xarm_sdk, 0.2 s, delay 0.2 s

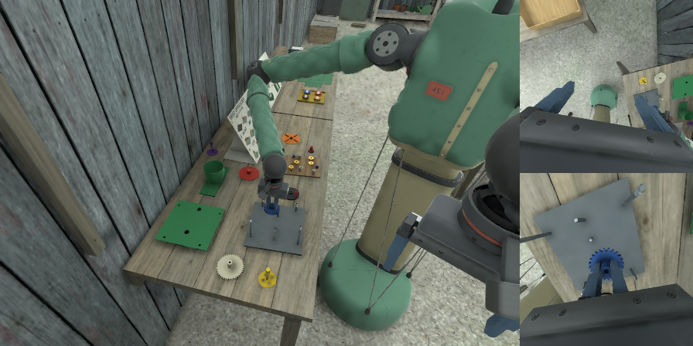R 503 -376 117, 0 0 -100, 45 -90 0, 17. L 824 141 611, 0 0 -100, 0 -100 0, 110. Base. Camera 1099 82 944, -56 -50 -66, -67 74 2
right.set_servo_cartesian([503.4, -376.2, 117.5, 179.9, 0.1, 26.5])
right.set_gripper_position(128)
left.set_servo_cartesian([824.0, 140.6, 610.9, -179.8, 0.1, 0.0])
left.set_gripper_position(850)
base.move(0.0, 0.0, 0.0)

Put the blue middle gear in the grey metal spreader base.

right.set_servo_cartesian([524.4, -334.5, 81.4, 179.9, -0.1, 26.5])
right.set_gripper_position(0)
left.set_servo_cartesian([823.6, 140.9, 611.0, -179.9, 0.1, 0.0])
